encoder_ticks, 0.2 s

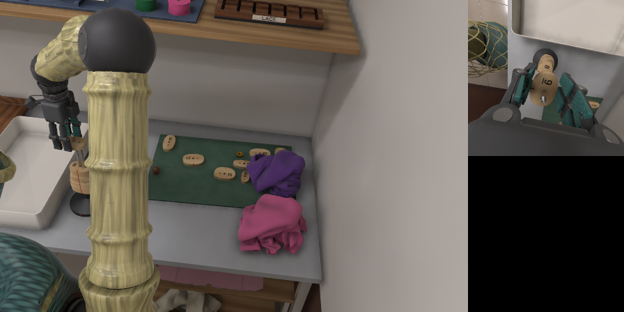R joints 152 -3 41 103 -20 -55 -38, 614 139 279, 0 1 -100, 100 -4 0, 47. Torso joints 562. Base. Camera -204 -416 1058, 74 6 -67, 15 -99 8
3775,2018,2519,3217,1825,1418,1618,47,562,0,0,2048

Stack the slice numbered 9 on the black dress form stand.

3754,2063,2522,3255,1827,1499,1606,44,562,0,0,2048
